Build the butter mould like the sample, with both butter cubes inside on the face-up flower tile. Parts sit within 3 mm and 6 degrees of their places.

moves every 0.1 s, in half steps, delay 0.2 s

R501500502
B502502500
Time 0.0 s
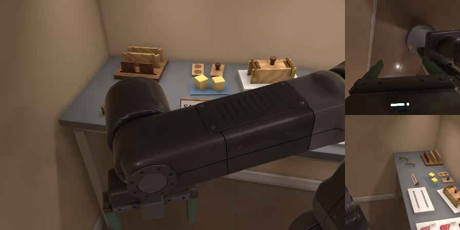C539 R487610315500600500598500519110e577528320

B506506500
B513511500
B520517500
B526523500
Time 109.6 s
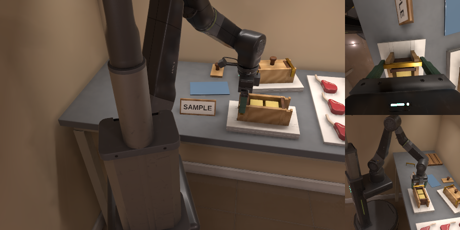C539 R556657461500600501521499598097e498536424

hold
hold
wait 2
R499488498
R497474499
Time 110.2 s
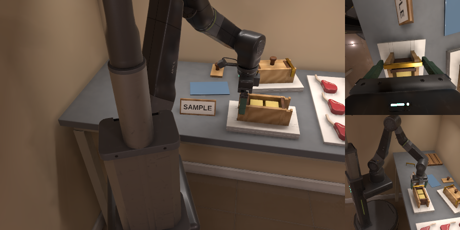C539 R555657461500600501521499598107e498536424

R491456501
R481448503
R451458513498504501500
R422476523498506501503
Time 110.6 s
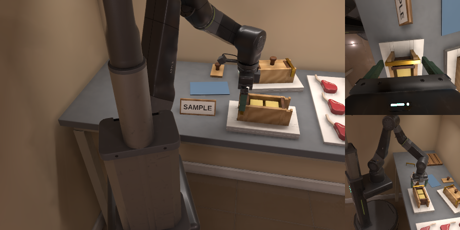C539 R554651462500600501521499598107e494533420

R403494528500508500500
R397504529500510500500
R393508530500512500500
R391508531500512500500
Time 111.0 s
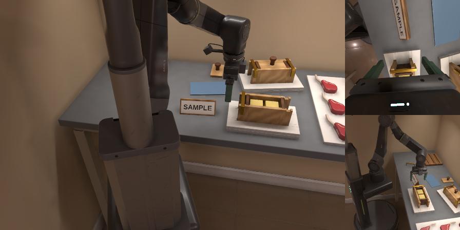C539 R538647466500600500526500597107e484531416

R393508530501512502500
R393508530501514502500
R394508532501514502500
R394508532501514502500
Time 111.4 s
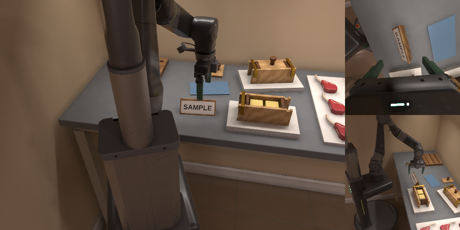C539 R515649473500600500535500594110e476529413

R393508530501514502500
R393508530500512500500
R394510532500512500500
R394510532499512503500
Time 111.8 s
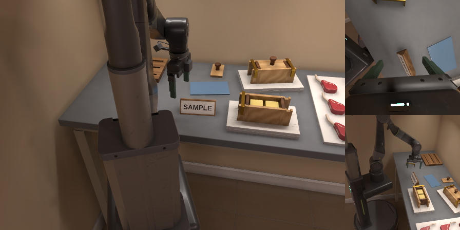C539 R493650479501600500544499590110e471529414

R394510532499512503500
R398510531501510502500
R414520526501508502500
R436526518
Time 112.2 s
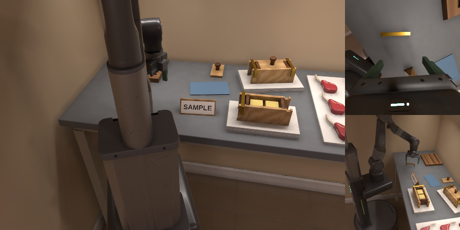C539 R471652486501600500552500586110e465531419

R463528513
R483522507
R496512501
hold
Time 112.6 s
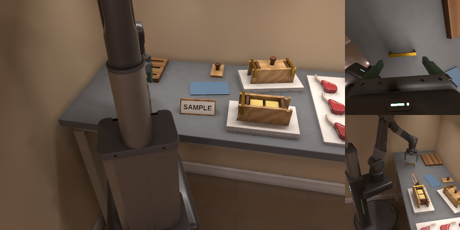C539 R459658489501600500554500584110e461533425

R502500499500502500500
hold
hold
hold
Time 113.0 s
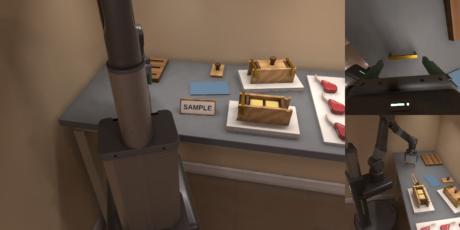C539 R458659490500600500554500584110e461533426

hold
hold
R503500498
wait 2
R499498498
hold
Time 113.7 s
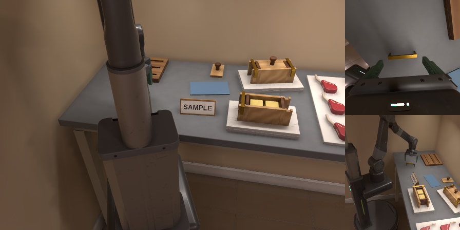C539 R459659489500600500554500584110e461533426

R499510498
R500532500
R500548500
R500550500
R501540497
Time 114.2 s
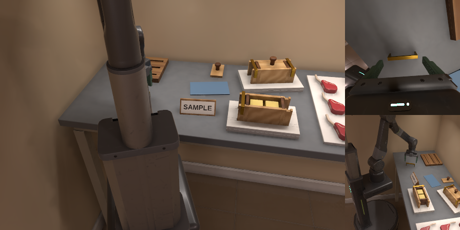C539 R459663490500600500554500584110e459534431

R501526497
R501514497
hold
hold
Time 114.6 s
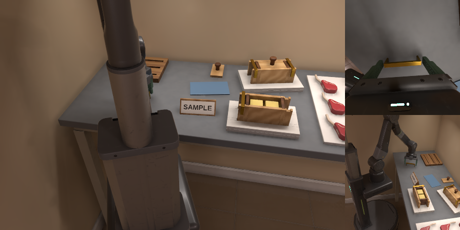C539 R459671489500600500554500584110e458537436

R500498500500500500460
R500498500500500500460
R502498499500500500460
hold
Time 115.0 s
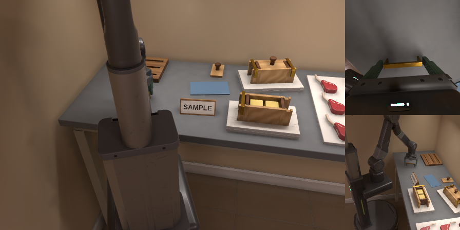C539 R459671489500600500554500584110e458537436

R501500497501500502460
R499500498501500502490
R499500498500500500490
R499500498500500500490
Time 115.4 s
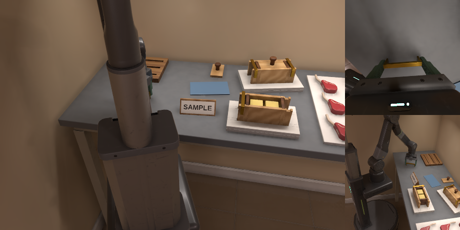C539 R459671489500600500554500584096e458537436

hold
hold
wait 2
R502488499
R503472498
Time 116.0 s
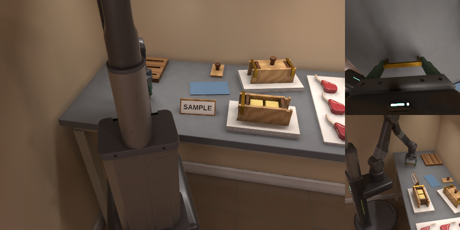C539 R459671489500600500554500584097e458537436

R511446495
R525424491
R549418484500498500500
R572426479500496500500
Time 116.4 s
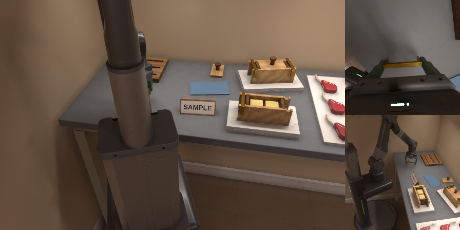C539 R461661489500600500554500584097e461533427

R591440474500494500500
R601454472500492500500
R606468471500492500500
R608476472502492499500
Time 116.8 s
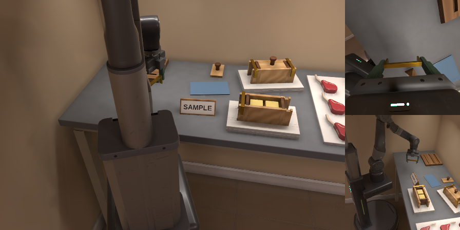C539 R479648484498600500551500586097e469529414

R610482471502492499500
R609488469500492500500
R609492469500490500500
R610494471500490500500
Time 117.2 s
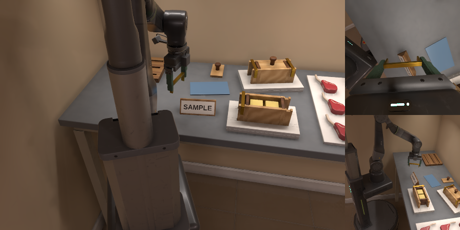C539 R502644478497600501546500589097e473529410

R612496470500490500500
R612498470500490500500
R611496468500490500500
R609496469500490500500
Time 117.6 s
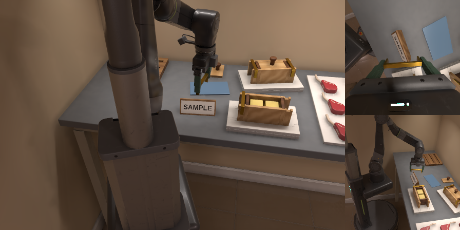C539 R525642472496600502539500592097e480529413

R609496469500490500500
R610496471500490500500
R612496470500490500500
R611496468501490502500
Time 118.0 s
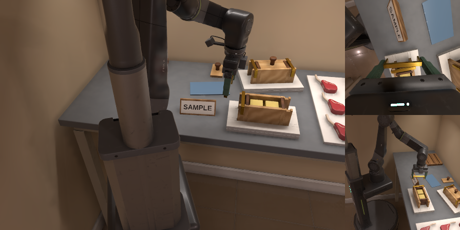C539 R548641465495600502532500595097e490532417

R609496469501490502500
R607496470500492500500
R607498470500492500500
R603500471500494500500
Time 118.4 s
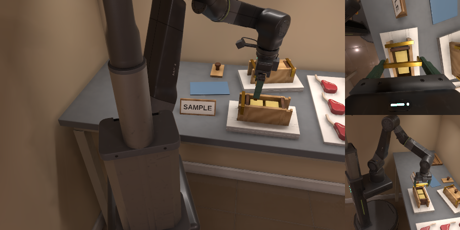C539 R572641459493600502525500597097e504536421

R586514474500496500500
R563526480499496498500
R534528490
R511524498
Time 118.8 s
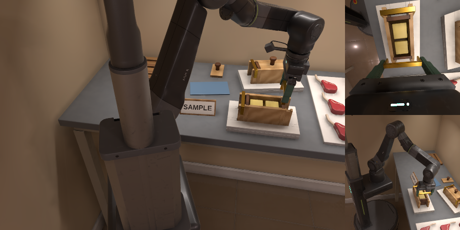C539 R591644454492600502522500598097e517543424

hold
R497504499
hold
hold
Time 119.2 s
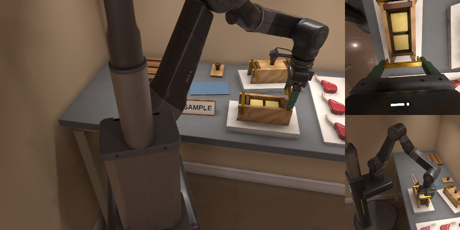C539 R592647453493600501521500598097e519544424

hold
hold
hold
R497498499
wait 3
R497500499
R498504501
R500506500
R499508498
R497510499
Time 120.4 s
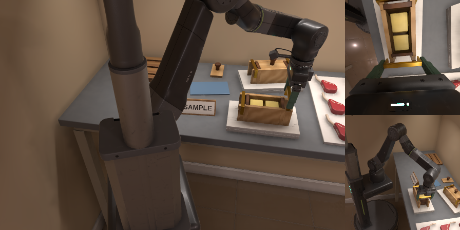C539 R592648454493600501521500598097e520545425

R497510499
R497508499
R499508498
R497510499
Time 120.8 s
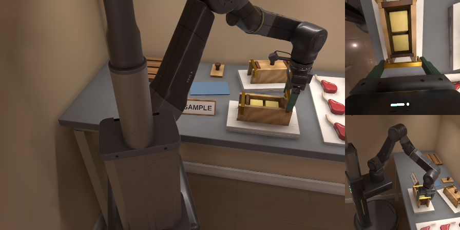C539 R592650453493600501521500598097e521545425

R497510499
R497510499
R499510498
R499508498
